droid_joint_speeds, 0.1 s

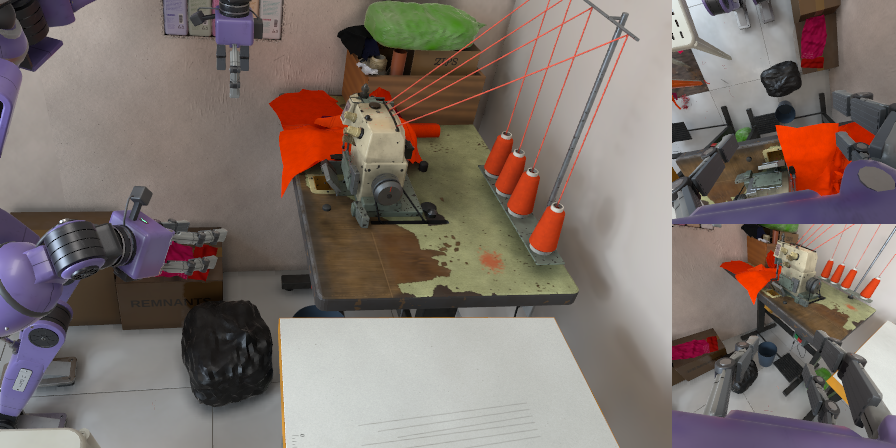R joints 14 48 48 124 -81 71 -34, 498 -343 911, 66 61 -44, 68 -73 -1, 73. L joints 130 71 -74 105 -74 97 -116, 578 121 983, 0 0 -100, 0 100 0, 128. Torso joints 291. Camera 531 -1216 1640, 19 77 -62, 98 -16 11

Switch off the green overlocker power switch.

[0.04, -0.16, -0.71, 0.36, -1.31, -0.48, 0.94, 0.74, 0.00, 0.00, 0.00, 0.01, 0.00, 0.00, 0.01, 0.00, 0.000]
